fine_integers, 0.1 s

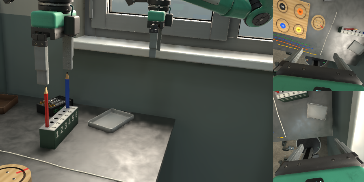R 431 -315 275, 0 0 -100, 0 -100 0, 110. L 593 54 283, 0 0 -100, 0 -100 0, 110. Camera 331 630 457, 15 -94 -32, -98 -18 6
43069,-31502,27457,-31415,15,22,11000,59278,5391,28333,-31402,-4,11,11000

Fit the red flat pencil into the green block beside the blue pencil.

43452,-31353,27455,-31406,152,37,11000,59325,5423,28343,-31404,-12,15,11000
